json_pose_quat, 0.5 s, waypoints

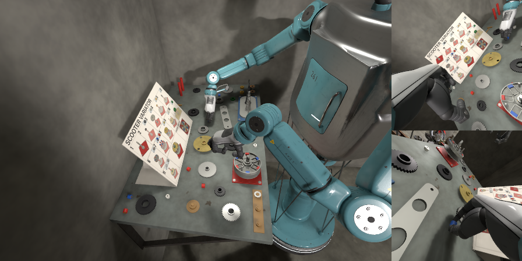R 468 -302 23, 13 -3 -99, 28 96 0, 1, tips 15 36 124, 15 61 125, 7 44 66. L 461 118 223, 0 0 -100, -87 50 0, 26, tips 16 -18 107, 16 -75 107, 6 -44 74. Base. Camera 538 545 757, 2 -73 -69, -99 9 -12
{"right": {"position": [0.468, -0.302, 0.023], "rotation": [0.066, 0.139, 0.988, -0.007], "gripper": 0.001, "thumb": [0.015, 0.036, 0.124], "index": [0.015, 0.061, 0.125], "middle": [0.007, 0.044, 0.066]}, "left": {"position": [0.461, 0.118, 0.223], "rotation": [0.002, 0.501, -0.866, -0.001], "gripper": 0.026, "thumb": [0.016, -0.018, 0.107], "index": [0.016, -0.075, 0.107], "middle": [0.006, -0.044, 0.074]}, "base": [0.000, 0.000, 0.000]}

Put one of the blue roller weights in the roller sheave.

{"right": {"position": [0.466, -0.259, 0.086], "rotation": [0.064, 0.166, 0.984, -0.008], "gripper": 0.000, "thumb": [0.016, 0.043, 0.122], "index": [0.016, 0.054, 0.123], "middle": [0.007, 0.044, 0.063]}, "left": {"position": [0.460, 0.118, 0.223]}}
